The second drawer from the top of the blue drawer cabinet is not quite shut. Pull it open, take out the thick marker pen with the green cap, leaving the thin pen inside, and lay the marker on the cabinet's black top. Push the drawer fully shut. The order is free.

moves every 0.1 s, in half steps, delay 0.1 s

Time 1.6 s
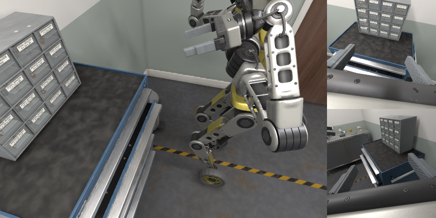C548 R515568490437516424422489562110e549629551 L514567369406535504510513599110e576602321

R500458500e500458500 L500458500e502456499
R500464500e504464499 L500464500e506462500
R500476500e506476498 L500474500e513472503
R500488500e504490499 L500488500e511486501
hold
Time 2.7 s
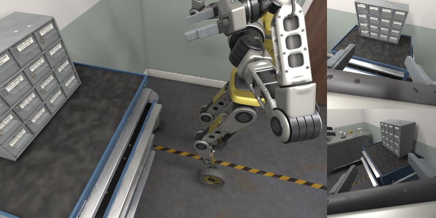C548 R515560490437516424422489562110e549621551 L512560368408538504510515598081e578593321

L435554468483498476500
L432568465480498474500
L434578462478496473500
L440586463475496472500
L449590464475498472500
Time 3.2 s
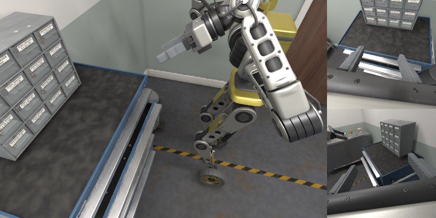C548 R515560490437516424422489562110e549621551 L494577360419558493512529595074e576589321

L459596464474498474500
L468600465475498476500
L476604467473498476500e494486500
L485604469473498478500e488488501
R500500500 L494606472474500480500e492490500
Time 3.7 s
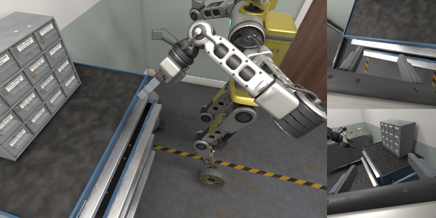C548 R515560490437516424422489562110e549621551 L485604350435572476520547586074e575585321

L501606473474502480500e488488501
L504606476474502482500e480486502
L505606480472504483500e472494497
L506604484473510485500
L506602490471514485500
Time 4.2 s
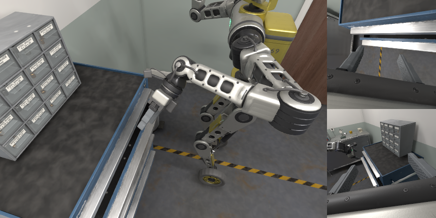C548 R515560490437516424422489562110e549621551 L485633344446573459531563571074e569583321

L503596497472518487500
L503588503474522489500
L503574512477526492500
L503562518478528496500
L500550523481532497500
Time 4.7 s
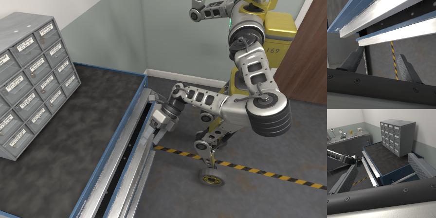C548 R515560490437516424422489562110e549621551 L486657345444567452550574546074e556587322

L499542525483534499500
L498534530485534500500
L498528532487534499500
L499526534487534499500
L498528532488534501500
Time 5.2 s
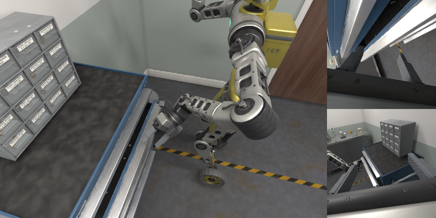C548 R515560490437516424422489562110e549621551 L486667352431561462560578517074e552591323

L496530532488536501500
L492532531488536501500
L483538530489532499500
L471544523489528499500
L458542507494518500500
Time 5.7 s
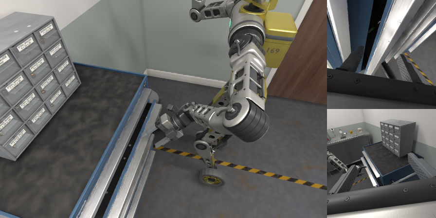C548 R515560490437516424422489562110e549621551 L483676361421558479560579489074e547596324

L452538493
L456530490
L464524491
L476518494
L482512497
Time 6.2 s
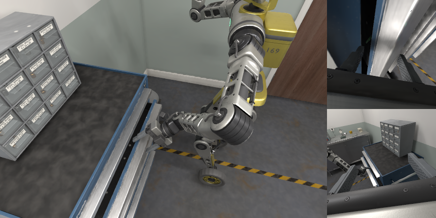C548 R515560490437516424422489562110e549621551 L472685359420557482560579484074e542602326

L489506497
hold
hold
hold
L500498500500500500460
L500500500500500500460
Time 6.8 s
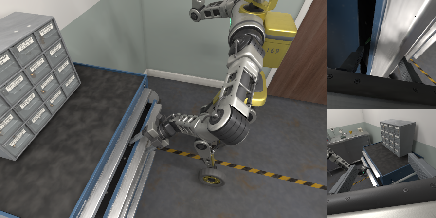C548 R515560490437516424422489562110e549621551 L470686359420557482560579484074e542603327

L500500500500500500460
L500500500500500500490
L508500498500500500490
L521500494500500500490
L545500490
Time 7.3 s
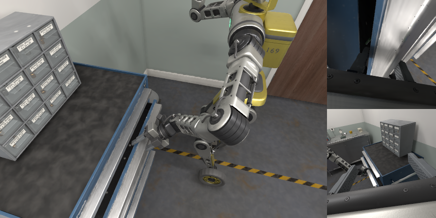C548 R514561490437516424422490562110e549621551 L471686359420557483559579484052e542603326

L566500484
L581500479
L591500477
L595500476
L595502476
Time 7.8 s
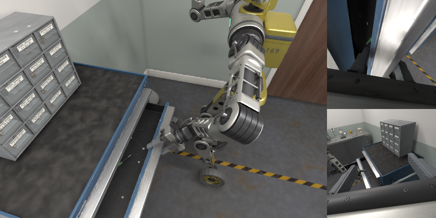C548 R515560490437516424422489562110e549621551 L492686354418555483558580485051e549596323

L591502477
L591502477
L593502476
L595502476
L589502477
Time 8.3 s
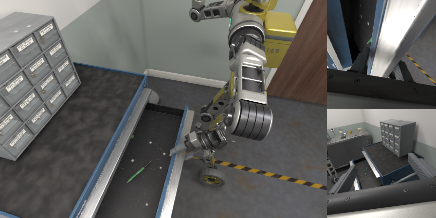C548 R515560490437516424422489562110e549621551 L516686347418554484556581485051e552593323

L580502480
L562502483
L546502487
L529502492
hold
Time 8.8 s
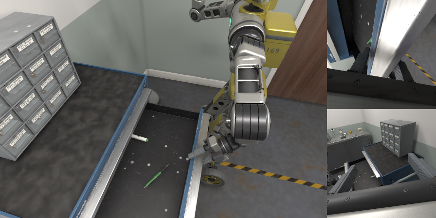C548 R515560490437516424422489562110e549621551 L530686343418554484557581485051e552595323

hold
hold
L504502499498498492524
hold
hold
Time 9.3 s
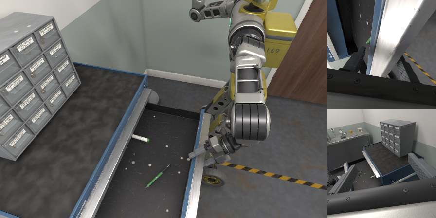C548 R515560490437516424422489562110e549621551 L531686343419556483558580485075e552594323

hold
L506496500
L519486503
L533476507
L544464510502500499500
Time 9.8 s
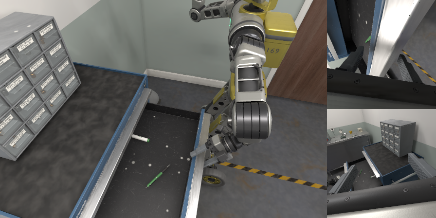C548 R515560490437516424422489562110e549621551 L535683344420557482560579485075e552592322

L541454505510500499500
L526444495525498499500
L511442487533496499500
L502444485537496498500
L492448486537496498500
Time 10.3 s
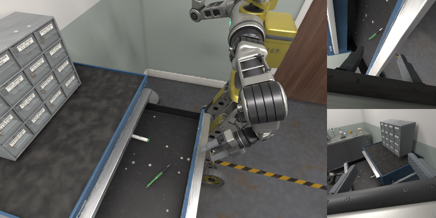C548 R515560490437516424422489562110e549621551 L541669342421561494561579504075e555573324

L484454488537494498500
L474464495535492501500
L461476502536488502500
L447488511535486505500
L433500519533484505500
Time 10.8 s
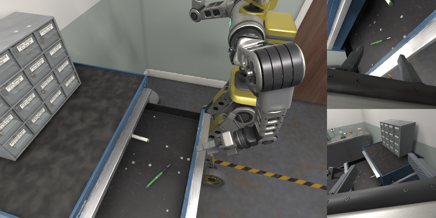C548 R515560490437516424422489562110e549621551 L532661342421560507559573535075e556559330

L420512526531480506500
L412522533529478507500
L409530538527478507500
L407534540524478506500
L410534542526478505500
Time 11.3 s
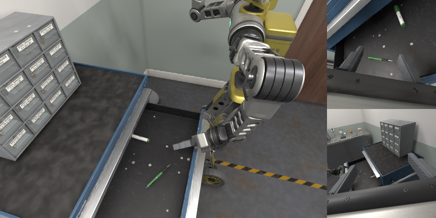C548 R515560490437516424422489562110e549621551 L509667351416554507545563563075e556569326

L414532543528480503500
L421530543531482500500
L431528544532484497500
L443522541534488495500
L455516540535492492500
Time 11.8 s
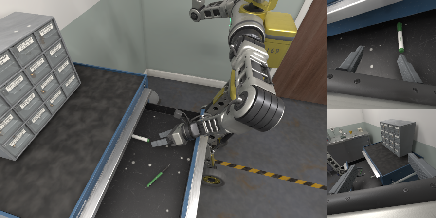C548 R515560490437516424422489562110e549621551 L489675363416553509534540585075e552585323

L465512537535496490500
L472512535534498488500
L474516534534498488500
L472520535532498489500
L471524531525498493500
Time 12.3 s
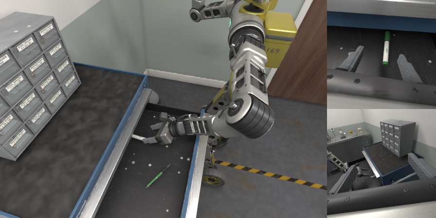C548 R515560490437516424422489562110e549621551 L480679373421556524534508594075e549591323

L475526522515500496500
L484522511508500498500
hold
L500502500
hold
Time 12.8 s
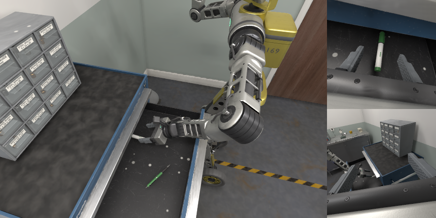C548 R515560490437516424422489562110e549621551 L477683376422556528533500594075e547597324

L500500500
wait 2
L492512502500500500473
L485526506
L478536510
L476540511
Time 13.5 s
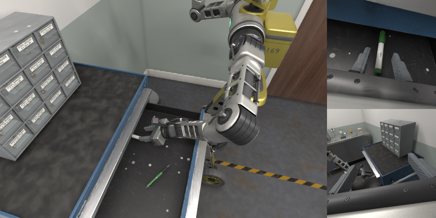C548 R515560490437516424422489562110e549621551 L474688377422556528534500594048e545602325

L478538510
L483530507
L487524504
L488518503
L493512504
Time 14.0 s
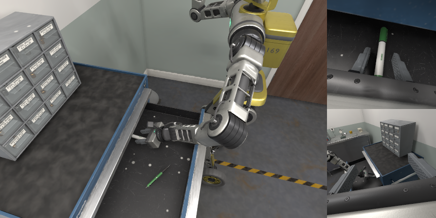C548 R515560490437516424422489562110e549621551 L469696379422556528534500594048e542610328

hold
L500500500
hold
L500500500500500500460
L500500500500500500460
L500500500500500500460
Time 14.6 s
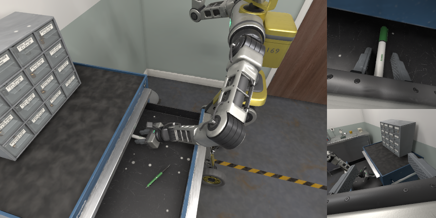C548 R515560490437516424422489562110e549621551 L469696379422556528533500594016e542611328

L500500500500500500484
L502498499
L513492496
L527484492
L542478488
L554472487
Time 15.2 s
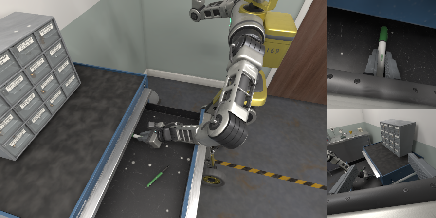C548 R515560490437516424422489562110e549621551 L473694378422556528533500594016e544606326

L570464483
L581462479
L583462479
L576466481
L556474486
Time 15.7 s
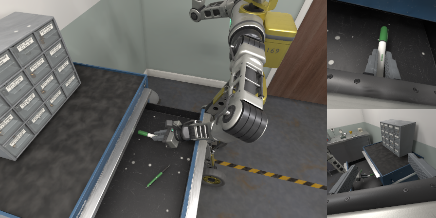C548 R515560490437516424422489562110e549621551 L493684373422556528533500594016e550590323

L537484492
L519492495
hold
hold
hold
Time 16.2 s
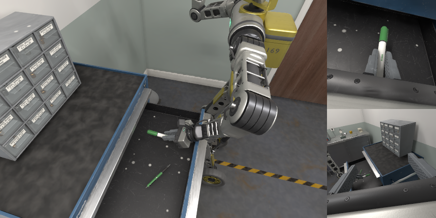C548 R515560490437516424422489562110e549621551 L500681371422556528533500594016e551587323

L499482496
L497458490501500504500e518458499
L496430478503502510500
L494412464506504513500
L494404456506506515500
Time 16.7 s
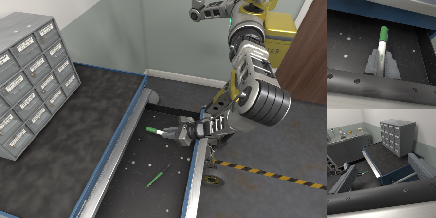C548 R515560490437516424422489562110e549621551 L499668366419551530535500594016e556573324

L490402455507506517500
L474402459506504515500
L455406467506504513500
L434422485506502507500
L415440501506500498500
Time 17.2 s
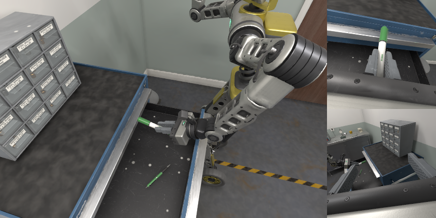C548 R515560490437516424422489562110e549621551 L490643358416540536539499592016e564555331

L402458515502498493500
L399472524502496491500
L399478526499496490500
L399480524497498490500
L396480523495502489500
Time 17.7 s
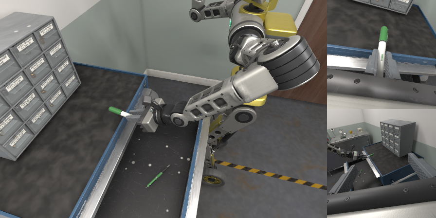C548 R515560490437516424422489562110e549621551 L463634363418547534537496593016e558560329

L398484520493504490500
L408492513492504492500
L418500510492504492500e453588486
L433512506494504493500e465620485
L460538499e480624489
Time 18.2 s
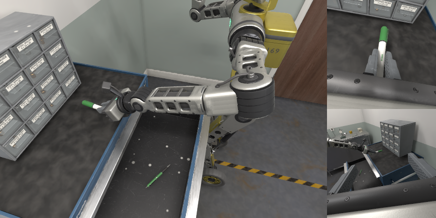C548 R515560491437516424422489562110e549621551 L439632367424555534540499592016e546582325

L483558499498500499500e491602498
L494554502e493568504
L500544500e501538502
L500532500e499524502
L501522502
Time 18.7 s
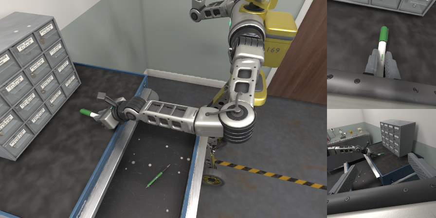C548 R515561490437516424422489562110e550621551 L437645367424556533540500592016e545599325

L500510500
hold
L500500500
hold
L501500502500500500529
hold
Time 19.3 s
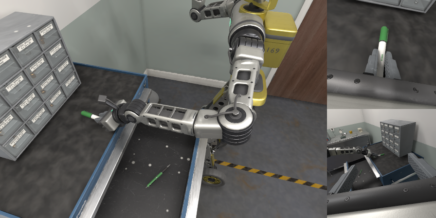C548 R515560490437516424422489562110e549621551 L437646367424556533540500592027e545600325

L500500500
hold
L501494498
L507478496
L515460494
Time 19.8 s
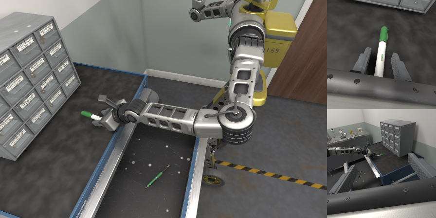C548 R515560490437516424422489562110e549621551 L438644367424556533540500592045e545597325

L525446493
L540448489501498502500
L565466474500494506500
L587488461501492510500e563418510
L596504459503490512500e569444508
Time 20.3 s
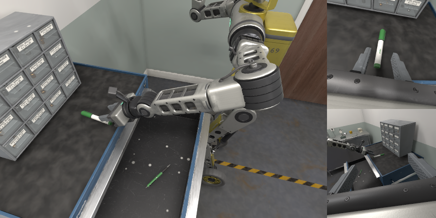C548 R515560491437516424422489562110e549621551 L452634361421553530537502593045e553566327

L599518462503488512500e557454511
L601530466501488510500
L600540470503486510500
L597548477502486508500
L595554482504486505500e496500499
